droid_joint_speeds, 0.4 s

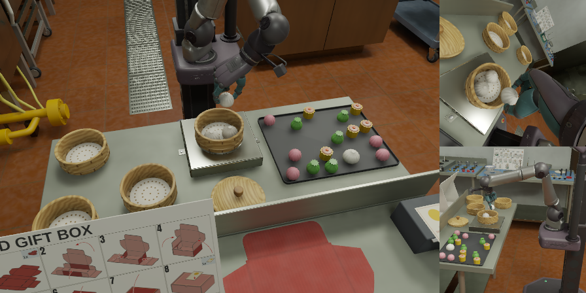R joints -45 27 -41 85 -21 82 82, 502 8 166, -23 -5 -97, 23 -97 0, 25, tips 15 20 124, 15 74 125, 6 44 67, -10 41 60, -22 40 54. Torso joints 535. Base. Camera 1258 -170 775, -68 14 -72, 21 98 0

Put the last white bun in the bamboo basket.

[0.12, 0.28, 0.04, 0.20, 0.16, -0.31, 0.24, 0.90, 0.000, 0.000, 0.000, 0.000, 0.000, 0.000, 0.000, 0.000, 0.000, 0.000, 0.000, 0.000, 0.000, 0.000, 0.000, 0.000, 0.000, 0.000, 0.000]
